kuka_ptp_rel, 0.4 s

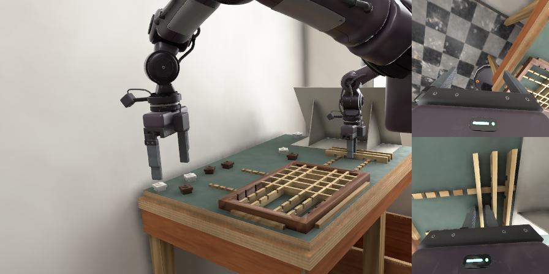R joints 96 75 -124 85 -62 4 -79, 421 -500 45, 0 0 -100, 0 -100 0, 22. L joints 136 56 -142 99 -75 21 143, 476 372 237, 0 0 -100, 31 -95 0, 110. Torso joints 764. Base. Camera -97 867 462, 67 -71 -22, -74 -67 -8

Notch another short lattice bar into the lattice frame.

R: GRIP(0.0)
